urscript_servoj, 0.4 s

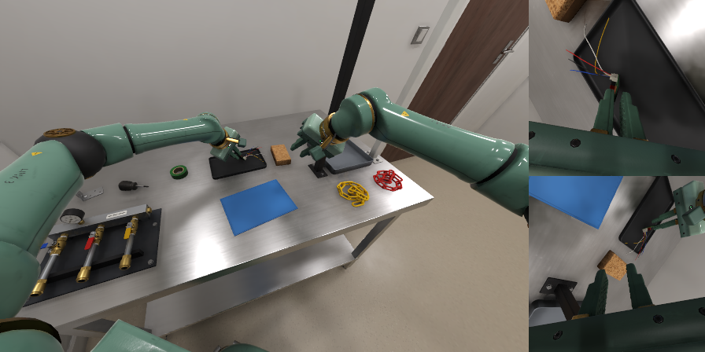R joints 98 18 -83 83 -118 66 -130, 625 43 970, 35 54 -77, -6 83 55, 26. L joints 92 44 -94 75 89 -55 124, 699 289 843, 52 -14 -84, -80 26 -54, 9. Torso joints 245. Camera 185 23 1282, 68 20 -70, 28 -96 0
servoj([1.7083, 0.3219, -1.4438, 1.4431, -2.0551, 1.1450, -2.2653]) # right
rq_move(195) # right
servoj([1.6131, 0.7689, -1.6415, 1.3007, 1.5515, -0.9581, 2.1631]) # left
rq_move(233) # left
set_torso([0.245])

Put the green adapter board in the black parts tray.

servoj([1.6127, 0.7686, -1.6407, 1.2987, 1.5538, -0.9588, 2.1608]) # left
rq_move(249) # left
